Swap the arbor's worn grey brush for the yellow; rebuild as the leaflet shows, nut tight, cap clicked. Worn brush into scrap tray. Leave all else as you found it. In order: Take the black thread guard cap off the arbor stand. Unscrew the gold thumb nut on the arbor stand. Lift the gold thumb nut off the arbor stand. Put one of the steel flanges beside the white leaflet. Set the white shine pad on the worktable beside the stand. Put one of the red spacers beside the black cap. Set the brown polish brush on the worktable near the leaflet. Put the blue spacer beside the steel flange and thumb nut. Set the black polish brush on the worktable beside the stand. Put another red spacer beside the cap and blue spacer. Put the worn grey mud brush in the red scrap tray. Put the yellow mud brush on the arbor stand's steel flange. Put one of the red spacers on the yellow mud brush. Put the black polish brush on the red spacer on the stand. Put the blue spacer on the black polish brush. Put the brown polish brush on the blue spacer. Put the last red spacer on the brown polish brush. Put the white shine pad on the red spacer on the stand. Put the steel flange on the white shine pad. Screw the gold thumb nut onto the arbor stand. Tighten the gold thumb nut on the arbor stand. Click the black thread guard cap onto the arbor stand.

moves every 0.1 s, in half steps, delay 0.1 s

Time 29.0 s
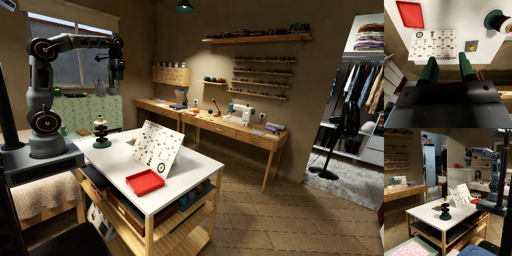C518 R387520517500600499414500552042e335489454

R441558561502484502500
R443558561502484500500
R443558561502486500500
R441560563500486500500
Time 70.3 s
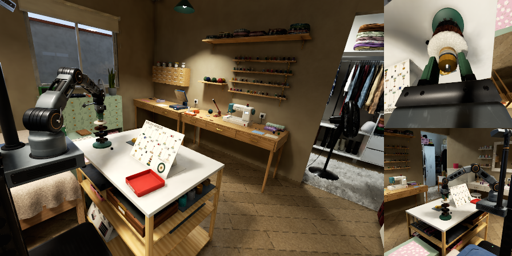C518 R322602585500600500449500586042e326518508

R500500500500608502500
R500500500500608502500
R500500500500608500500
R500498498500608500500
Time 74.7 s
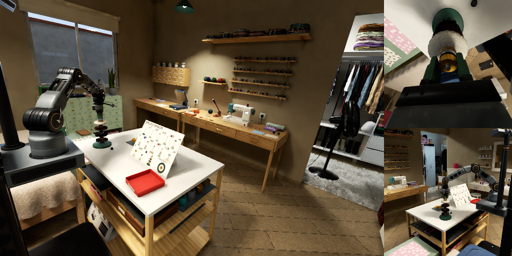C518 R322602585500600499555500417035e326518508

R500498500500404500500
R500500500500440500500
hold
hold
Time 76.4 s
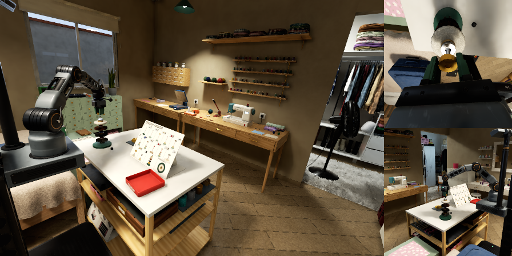C518 R322593585500600499591500459035e326515505

R566494507500514500500
R588502509500520500500
R594516509500524500500
R588540509500526500500
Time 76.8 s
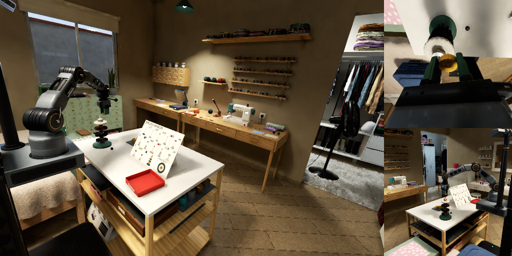C518 R334593586500600500587500450035e331516506

R576562509500528500500
R554584507500528500500
R536594504502526498500
R522600502502522498500
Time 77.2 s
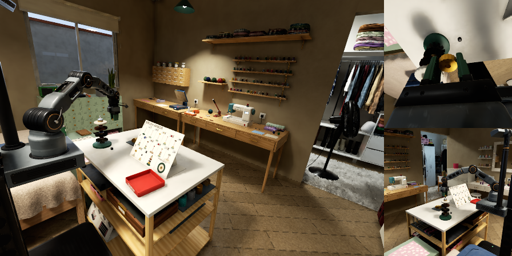C518 R351606588499600499574500433035e339523511

R516600500500520500500
R516602502500522500500
R516602502502522500500
R514602500502520500500
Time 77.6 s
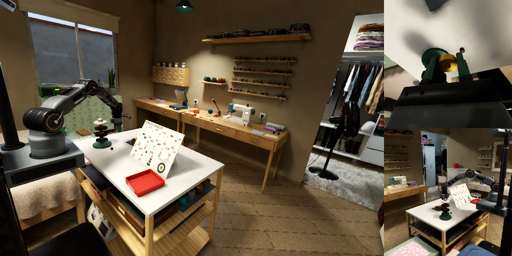C518 R355629588500600499562500421035e342535517

R512600500500518500500
R508596502500512500500
R504586500500506500500
R502562500
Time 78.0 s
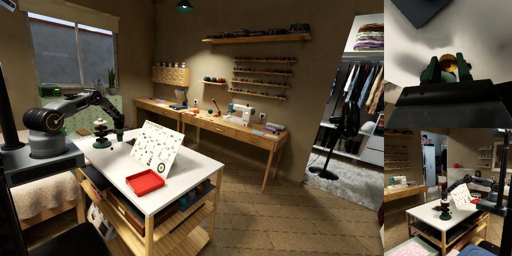C518 R358651589500600499551500414035e344551522

R500536500
R500516500
hold
hold
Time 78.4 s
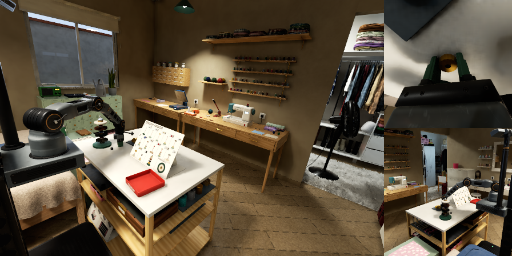C518 R358661588500600500550500414035e345559523

R498504500500500500517
hold
hold
hold
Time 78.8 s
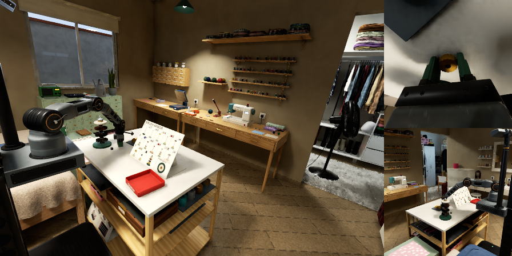C518 R358661588500600499550500413042e344559523

hold
hold
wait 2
R500466500502500498506
R502428500504500494500
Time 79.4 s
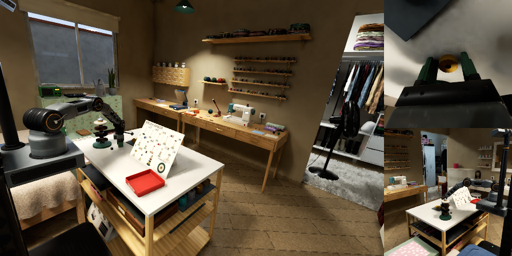C518 R358661589500600500550500414052e344559523

R504402502510498486500
R504394502514496480500
R504388504518494476500
R504388504518494476500
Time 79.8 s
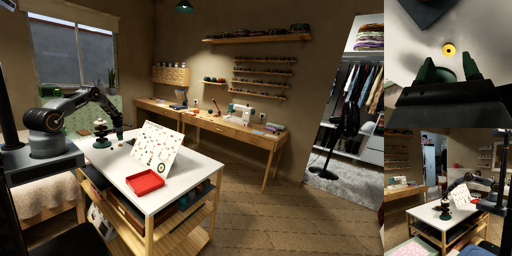C518 R359642589509599507552501414058e342540519

R504388504518494476500
R504390504518496474500
R500388502518496474500
R494390502518494472500
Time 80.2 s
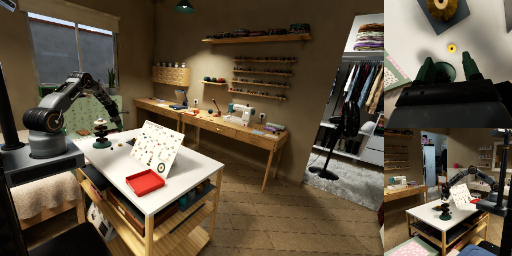C518 R360617590528594522556503417058e337521510

R480400498520494472500
R462412494522494470500
R438432487522494470500
R420452483522494470500
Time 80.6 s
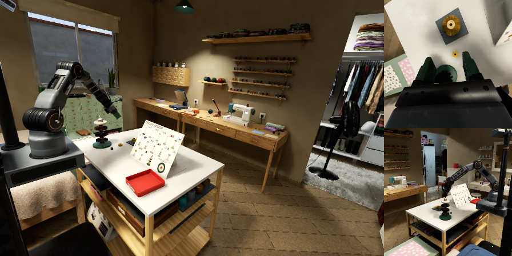C518 R355594589545581538560503420058e330508499

R406472481520494472500
R400490479520496472500
R400504479520496472500
R404516479520494474500
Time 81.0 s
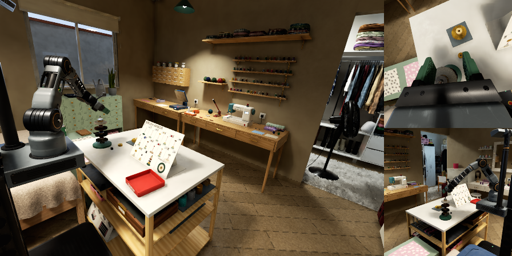C518 R335587585559562552564502424058e319504493

R432526485518494478500
R462532492514496482500
R484524498
R496510500502500496500
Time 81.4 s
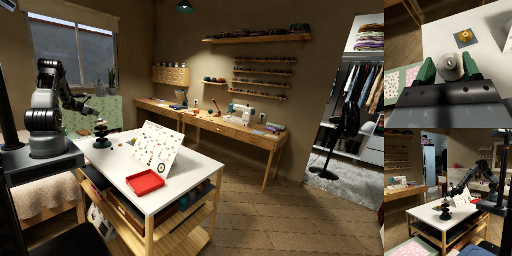C518 R319592582566543561568500426058e308509496

R500502498
hold
hold
hold
hold
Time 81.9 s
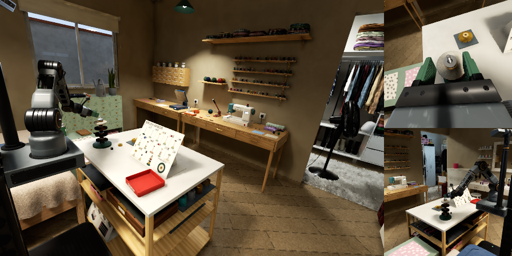C518 R319593582567541562568500426058e307511497

R516514514
R530530528
R530538528
R520532518
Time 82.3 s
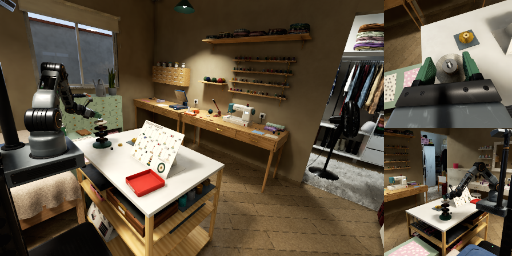C518 R323598586567541561568500426058e308513500

R510518508
hold
hold
R498500500500500500469
R500500500
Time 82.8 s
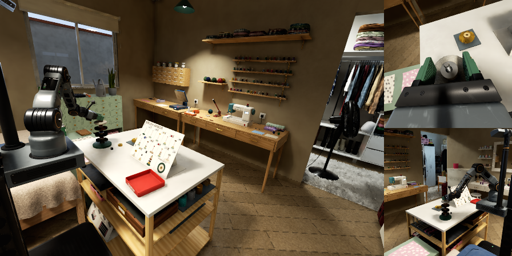C518 R325601587567541562568500426058e309516504

hold
hold
hold
hold
